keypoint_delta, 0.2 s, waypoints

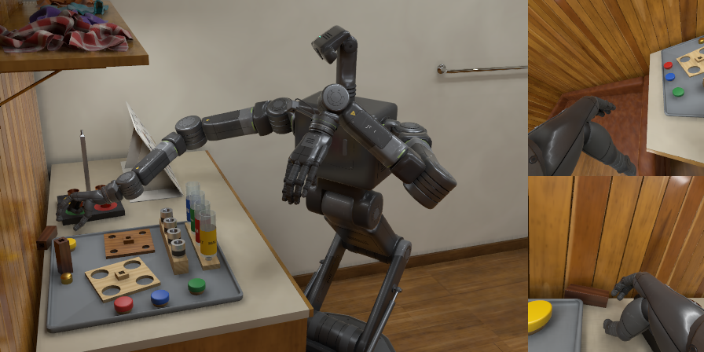R -605 809 1571, -49 78 -39, -87 -45 20, 44, tips 15 17 124, 24 76 125, 6 76 126, -10 40 66, -21 39 60. L 95 530 1216, 0 100 0, 59 -1 81, 96, tips 15 12 123, 21 -106 124, 4 -106 125, -13 -107 122, -28 -104 102. Base. Camera 1665, 1 38 93, 100 -1 0

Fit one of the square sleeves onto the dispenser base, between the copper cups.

R484488491506505513519517502t500508499i500496500m500496499r500500498l500500498 L500500500 B500500500
